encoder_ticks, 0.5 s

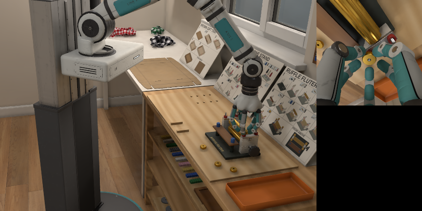R joints -9 53 87 0 40 64, 650 94 128, 0 0 -100, 57 -82 0, 31, tips 0 -23 147, 22 -7 146, 13 19 146, -14 20 146, -22 -8 147. Torso joints 767. Base. Camera 838 -1255 792, -35 85 -40, 92 39 3
1946,2650,3038,2050,2502,2777,31,0,-23,147,22,-7,146,13,19,146,-14,20,146,-22,-8,147,767,0,0,2048

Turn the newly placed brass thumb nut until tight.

1946,2652,3034,2049,2505,2090,31,0,-23,147,22,-7,146,14,19,146,-14,20,146,-23,-7,146,767,0,0,2048
